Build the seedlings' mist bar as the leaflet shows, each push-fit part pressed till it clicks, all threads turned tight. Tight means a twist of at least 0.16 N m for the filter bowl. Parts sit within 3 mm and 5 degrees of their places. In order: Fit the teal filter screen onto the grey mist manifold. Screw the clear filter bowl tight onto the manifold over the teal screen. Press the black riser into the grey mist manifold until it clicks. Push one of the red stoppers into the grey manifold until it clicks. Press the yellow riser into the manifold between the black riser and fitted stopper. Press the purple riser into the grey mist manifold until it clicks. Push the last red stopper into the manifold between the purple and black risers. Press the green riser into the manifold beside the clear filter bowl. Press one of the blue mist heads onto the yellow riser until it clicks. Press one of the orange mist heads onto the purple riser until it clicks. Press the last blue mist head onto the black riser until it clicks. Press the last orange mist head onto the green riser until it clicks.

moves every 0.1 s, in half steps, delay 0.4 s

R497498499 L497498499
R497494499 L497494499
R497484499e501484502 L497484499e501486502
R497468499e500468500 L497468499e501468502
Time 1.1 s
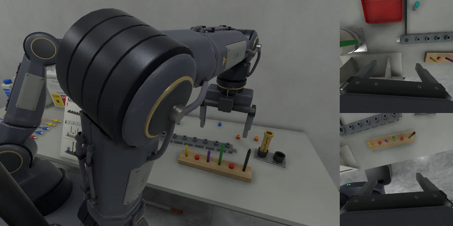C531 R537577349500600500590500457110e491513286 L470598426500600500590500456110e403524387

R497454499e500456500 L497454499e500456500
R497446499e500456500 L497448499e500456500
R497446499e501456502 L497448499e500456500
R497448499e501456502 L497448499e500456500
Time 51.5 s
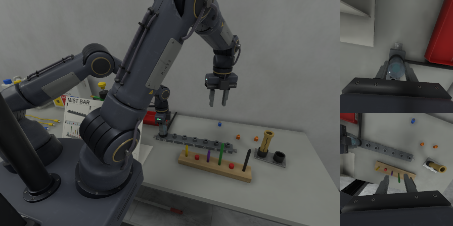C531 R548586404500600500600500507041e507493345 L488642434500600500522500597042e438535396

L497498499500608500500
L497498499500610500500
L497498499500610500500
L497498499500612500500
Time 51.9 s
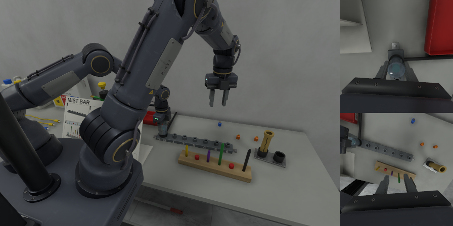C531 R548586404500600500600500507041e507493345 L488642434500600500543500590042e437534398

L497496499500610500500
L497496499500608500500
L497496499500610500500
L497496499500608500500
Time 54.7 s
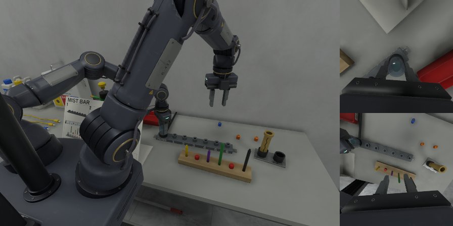C531 R548586404500600500600501507041e507493345 L488641434500600500453500588042e418547426

hold
L495500497500500500500
hold
L497498499
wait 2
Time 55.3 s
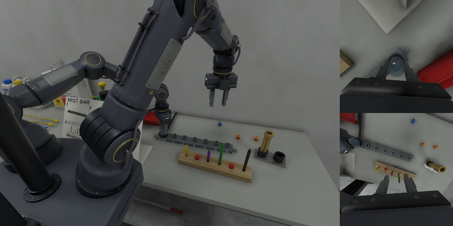C531 R548586404500600500600500507041e507493345 L488642434499600500454500589047e419547426

hold
R511506482500504500491 L497470499
R528514462499510498500 L496438499500498500500e486470502
R542524441499516498500 L486416502500490500500
R553530429502520499500 L472414505500478500500
R559534421502522499500 L459424509500468500500
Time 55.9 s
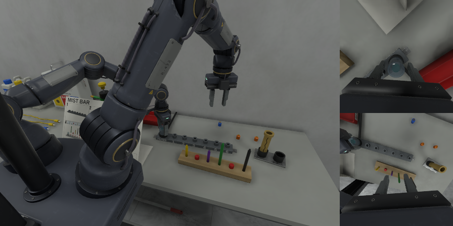C531 R548586404500600500600500507041e507493345 L488642434500600500454500589063e418547426

R564536415500524500500 L447436510500462500500
R564538415499526498500 L441444512500460500500
R562542418499524498500 L441446512500460500500
R549550435500518500500 L441448512500458500500
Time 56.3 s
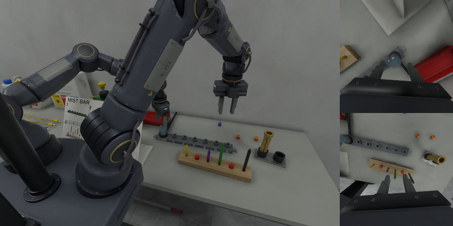C531 R556591393500600500600500496032e509494343 L485627434500600500447500585063e413538427

R529554459500512500500e535530499 L443450512498460501500
R512546479 L442448514501460502500
R504530492499502498500 L441450512501460502500
R499518498 L439448513500458500500
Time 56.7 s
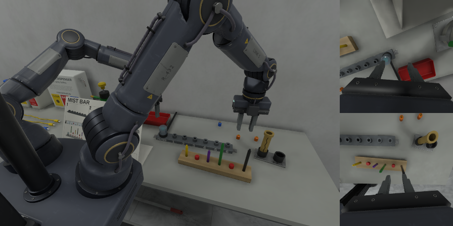C531 R570600376500600500598500479032e514497341 L474614437500600500425500567063e402525428

R497508499 L441450512500460500500
L441448512500460500500
L441448512498460501500
L439448513498460501500
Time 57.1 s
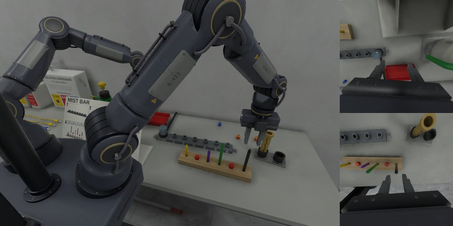C531 R575610370500600500596500473032e520502341 L462604440500600500409500541063e391515426

L441452512500460500500
L441452512500460500500
L439450513500460500500
L439450513500460500500
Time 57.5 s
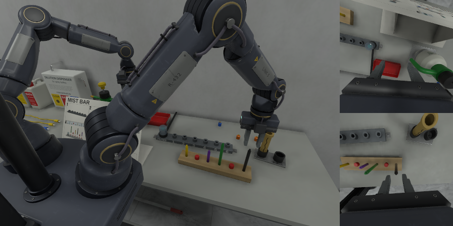C531 R575611370500600500596500473032e520503341 L450593443500600500401500513063e380506422

L439452513500460500500
L437456513501460502500
L435460514501460502500
L433472513498460501500
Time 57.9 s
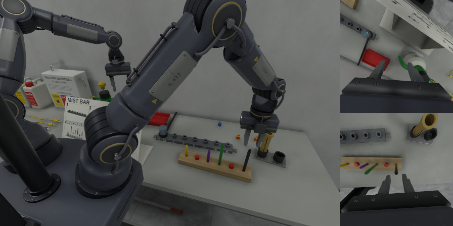C531 R575611370500600500596500473032e520503341 L438583446500600500401500484063e370499416

L431482515500460500500
L426490517500460500500
L425496515500460500500
L421498516500458500500
